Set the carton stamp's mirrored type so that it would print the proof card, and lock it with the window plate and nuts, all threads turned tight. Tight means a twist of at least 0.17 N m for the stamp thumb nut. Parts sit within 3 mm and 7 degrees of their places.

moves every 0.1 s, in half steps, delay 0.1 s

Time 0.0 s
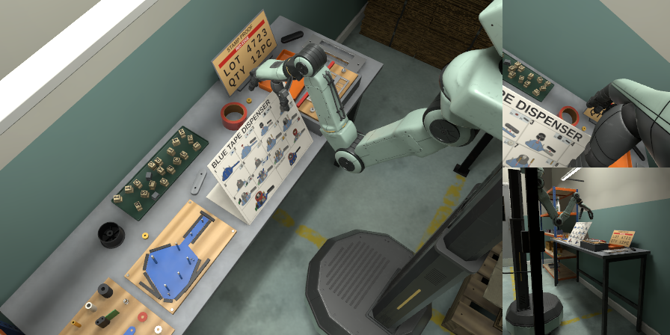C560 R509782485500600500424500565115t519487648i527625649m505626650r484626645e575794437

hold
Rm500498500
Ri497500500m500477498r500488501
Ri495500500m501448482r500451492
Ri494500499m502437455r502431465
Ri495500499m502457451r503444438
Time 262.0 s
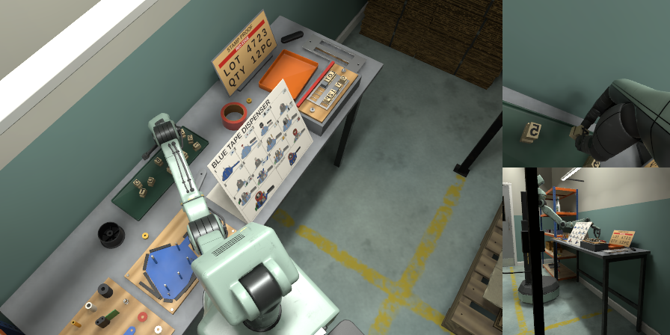C560 R416841482515598516441496580002t519541648i521572650m508553578r487550570e462800374

R449498426500426502500
R451502429498428504500
R454506435498432504500m500501499r500501499
R465516450498446502500
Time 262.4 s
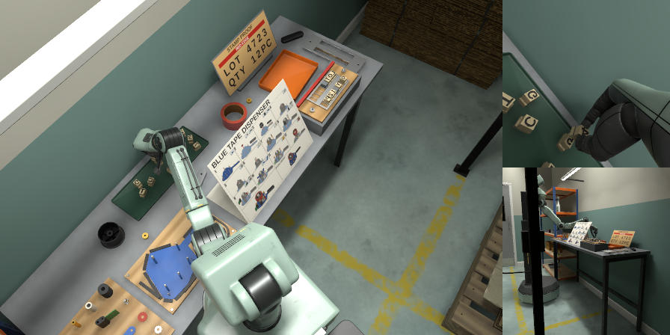C560 R404841466504597522408495538003t519541648i521572650m508554576r487550568e465805369

R475528467498464502500
R488538483498480502500
R497542494
R500528500
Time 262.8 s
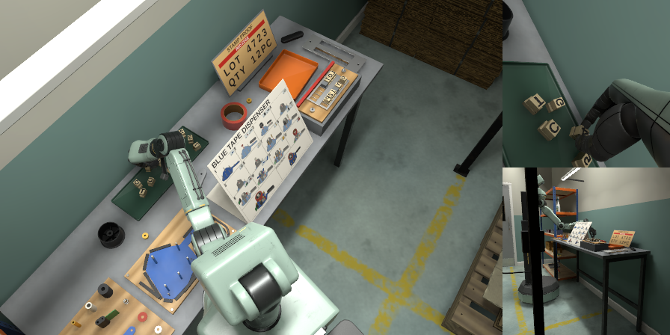C560 R400848459498598522401495515003t519541648i521572650m508554576r487551567e465806369

hold
hold
hold
R500502498
R500506498498500500500
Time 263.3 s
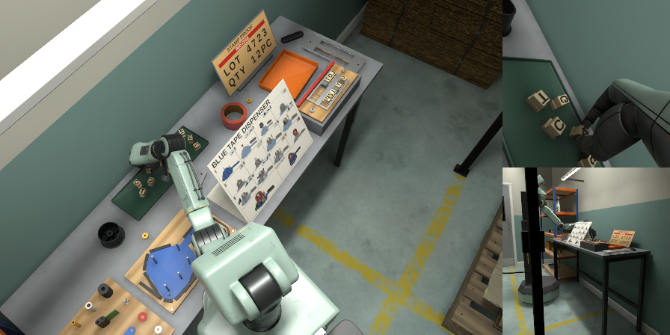C560 R400850460498598522401494515003t519541648i521572650m508554576r487551567e465806369

R500506498
R500504498t502510497i502491497
Rt501503499i501497499
Rt500499500i499500500
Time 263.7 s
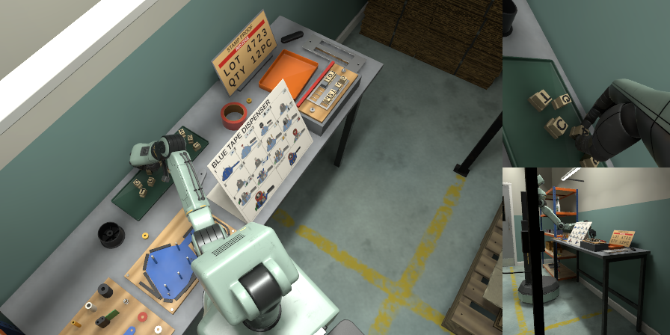C560 R400851459498598521401494515003t519541648i521572650m508554576r487551567e465806369

Ri499500500
Rt500499500i500501500
Rt500499500
Rt500498500i500503500
Rt500498500
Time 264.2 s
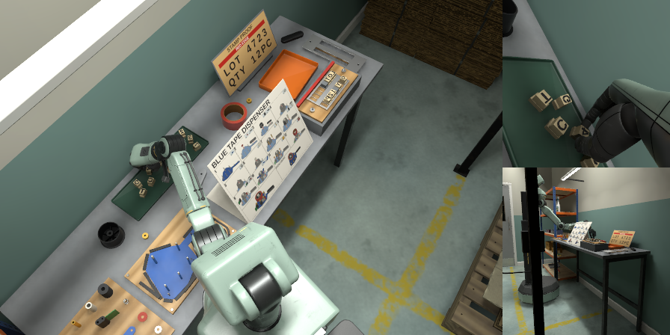C560 R400851459498598521401494515006t519539648i521574650m508554576r487551567e465806369

Rt500498500m500500502r500499502
Rr500498506
R500498500m500499506r500499506
R500492500t501499500m499498509r500499507
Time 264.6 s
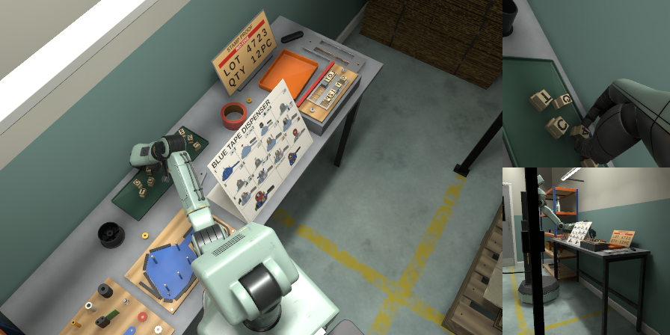C560 R400851459498598521401494515010t519536648i521577650m509554577r487550570e465806369

R500486500m499500506r500499506
R500478500m500502504r500499505
R502474502500502500500t500498500i499502500m500500503
R510480505498516500500t500497500i499503500m500500503
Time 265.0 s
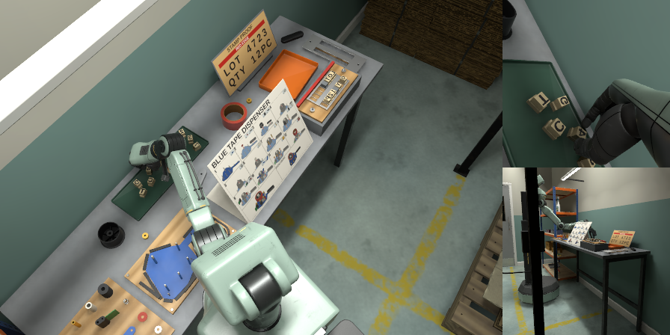C560 R400848459498598521401494515011t519535648i521577650m508554585r487548578e465806369

R519490510496530502500
R528494517494546501500m500500502
R538490522494560501500
R542488524494568503500m500499501
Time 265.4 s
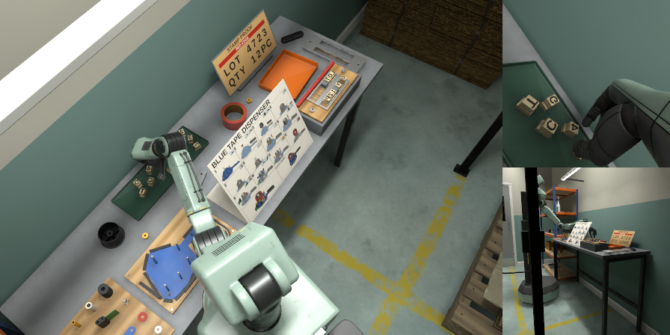C560 R404845461501598518407495537015t519533648i520580650m508553588r487548579e466808367

R545488527494572503500
R545488527494572503500
R545488527493572505500
R547488527495572506500
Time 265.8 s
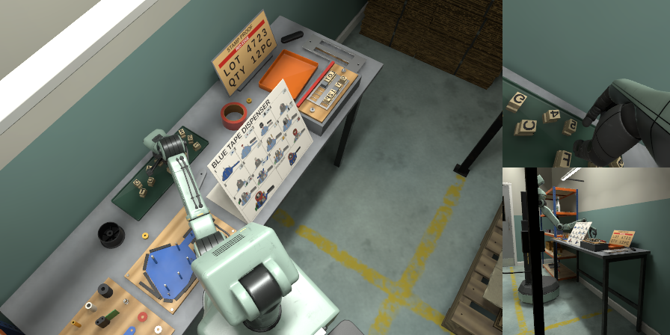C560 R414843467505599510439496579015t519533648i520580650m508553590r487548579e466810364

R547488527497572506500
R545488527497572506500
R546488525499572506500
R548488525501572506500
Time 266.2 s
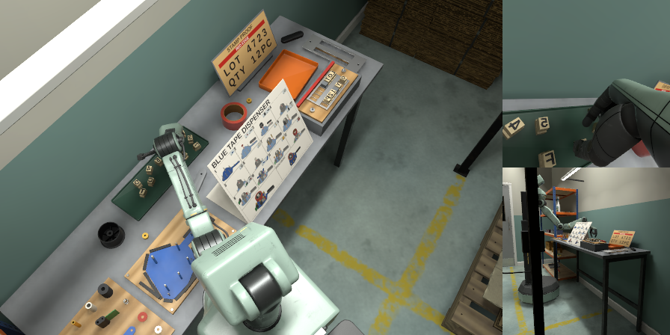C560 R423840472503600504483497599015t519533648i520580650m508553590r487548579e464808366

R548488525501572508500
R548492525501572508500
R548496523503572506500
R542506520504566504500
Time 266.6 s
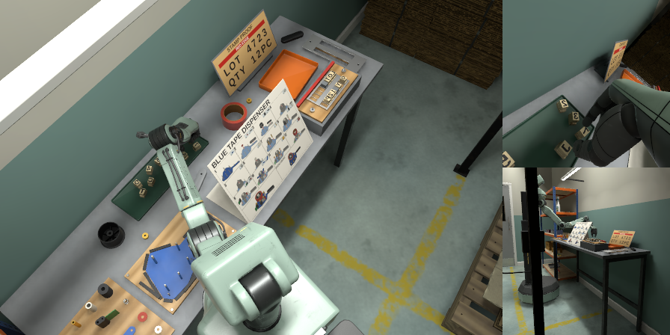C560 R435838478497600504544498590015t519533648i520580650m508553590r487548579e462803371

R536516518504554502500
R525528513502536502500
R512534505500520500500
R504524500
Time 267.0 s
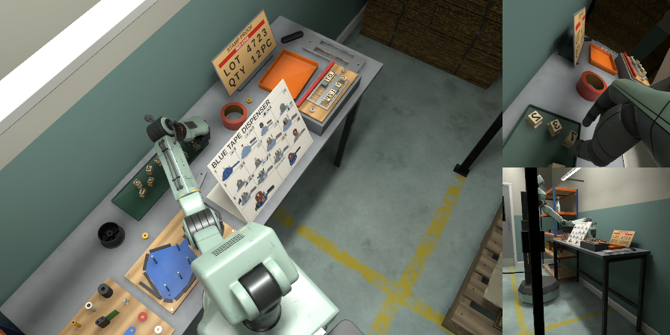C560 R442841482495600507576499565015t519533648i520580650m508553590r487548579e460796377

hold
hold
hold
R498508504
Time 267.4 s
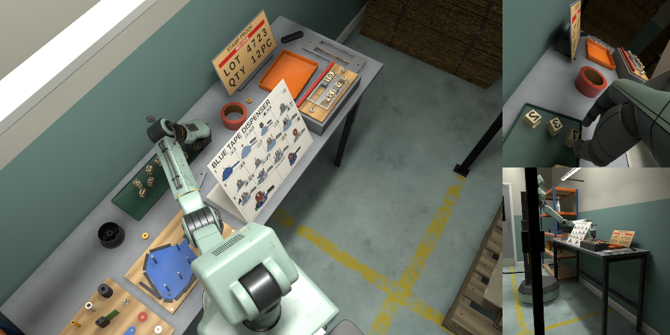C560 R443844483496600508578498562015t519533648i520580650m508553590r487548579e459795378

R495516508502498500500
R495518508
R497518506500498502500
R500516502
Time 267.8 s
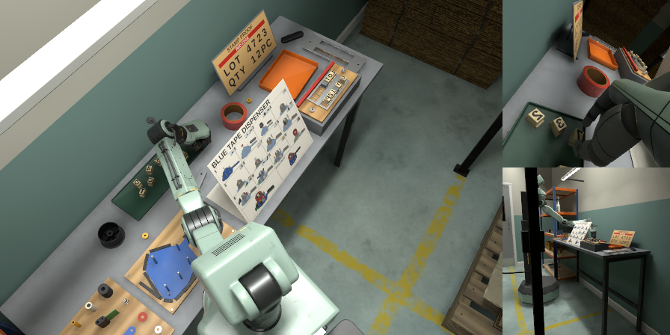C560 R442847484496600508578498563015t519533648i520580650m508553590r487548579e459794378

R500514500t500501500i500498500
R500512500t500504500i501494500
R500508500
Rt500504500i500495500
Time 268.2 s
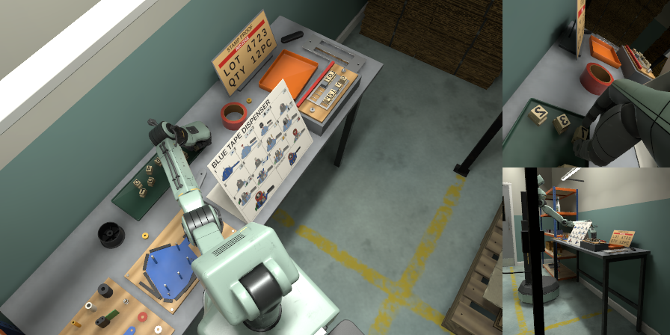C560 R442850484495600508577499563013t519533648i520579650m508553589r487548579e459794379

Rt500501500i500499500
Rt500503499i500495498m500500499
Rt501508498i502490497m500500496r500500497
R498498500t501512497i502487496r500500496
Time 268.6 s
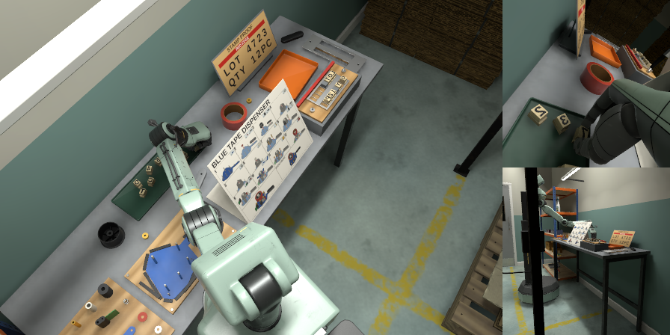C560 R442851484495600508578499563008t519536648i521573650m508553589r487548579e459794379

R498480500i502489497m500500496
R498462498t501513497i502489497m500500496r500500497
R493458489500498500500m500500496r500500497
R483466474500494500500m500500496r500500497
